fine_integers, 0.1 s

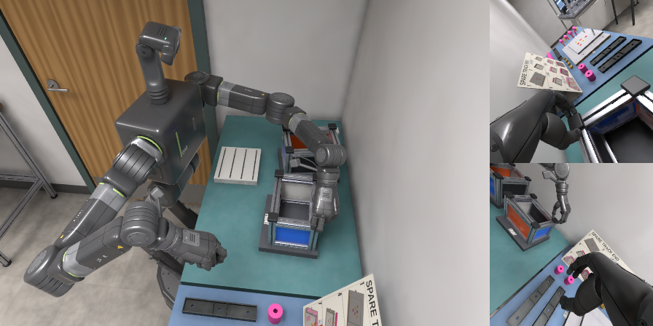R 301 -399 1172, 0 0 -100, 91 42 0, 43, tips 15 18 124, 24 75 126, 6 76 125, -10 40 66, -22 39 59. L 550 -111 1048, 1 1 -100, -16 99 0, 27, tips 15 -26 124, 24 -68 125, 7 -68 125, -10 -43 56, -22 -42 51. Base. Camera 548 -735 1904, -25 67 -70, 95 32 -3
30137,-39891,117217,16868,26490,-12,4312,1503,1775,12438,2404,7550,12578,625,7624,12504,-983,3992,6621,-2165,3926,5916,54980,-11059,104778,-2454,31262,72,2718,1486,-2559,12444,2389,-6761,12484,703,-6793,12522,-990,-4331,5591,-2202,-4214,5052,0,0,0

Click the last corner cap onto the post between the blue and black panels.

30166,-39902,117207,16870,26492,-9,4310,1511,1807,12440,2403,7555,12576,626,7629,12500,-986,3976,6588,-2140,3920,5847,54869,-10940,104656,-2441,31281,78,1238,1801,-5378,11533,2206,-5335,12058,591,-5532,12022,-1011,-4269,5576,-2136,-4130,5090,-9,-1,-1
